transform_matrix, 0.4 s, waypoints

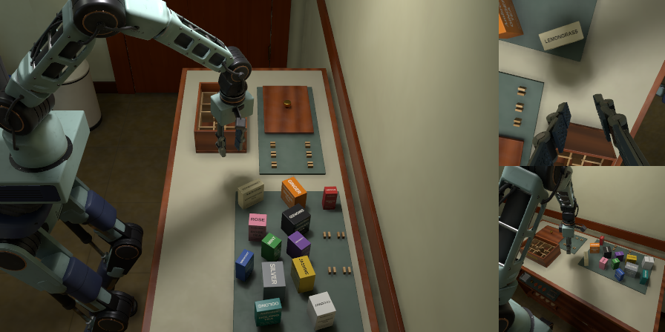R 496 107 146, -5 9 -99, -87 -50 0, 39. Base. Camera 528 -906 1077, 1 71 -71, 100 -1 1
matrix: 0.499 -0.865 -0.050 0.496 -0.860 -0.502 0.092 0.107 -0.105 -0.003 -0.994 0.146; gripper: 0.039
base: 0.000 0.000 0.000

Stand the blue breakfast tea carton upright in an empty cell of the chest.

matrix: 0.067 -0.998 -0.003 0.509 -0.996 -0.067 0.053 -0.012 -0.053 -0.001 -0.999 0.142
